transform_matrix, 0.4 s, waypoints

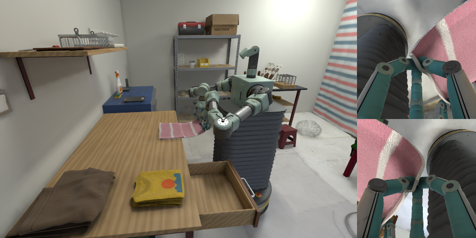R 360 -72 826, 11 12 -99, -99 1 -11, 0, tips 0 -10 142, 6 5 142, -4 5 142. L 359 104 829, 10 -12 -99, 99 2 10, 0, tips 0 10 145, 4 -5 143, -6 -3 145. Base. Camera 648 1193 1379, -8 -92 -39, -100 10 -1
right matrix: 0.008 -0.994 0.106 0.360 -0.993 0.005 0.122 -0.072 -0.122 -0.106 -0.987 0.826; gripper: 0.000; thumb: 0.000 -0.010 0.142; index: 0.006 0.005 0.142; middle: -0.004 0.005 0.142
left matrix: -0.010 0.995 0.102 0.359 0.992 0.023 -0.123 0.104 -0.124 0.100 -0.987 0.829; gripper: 0.000; thumb: 0.000 0.010 0.145; index: 0.004 -0.005 0.143; middle: -0.006 -0.003 0.145
base: 0.000 0.000 0.000

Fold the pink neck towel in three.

right matrix: 0.005 -0.996 0.090 0.352 -0.993 0.006 0.119 -0.072 -0.119 -0.090 -0.989 0.828; gripper: 0.011; thumb: 0.000 0.006 0.133; index: -0.015 -0.009 0.125; middle: 0.015 -0.009 0.126
left matrix: -0.009 0.996 0.086 0.351 0.992 0.020 -0.124 0.104 -0.126 0.085 -0.988 0.830; gripper: 0.023; thumb: 0.000 -0.012 0.131; index: -0.019 0.011 0.123; middle: 0.020 0.012 0.122
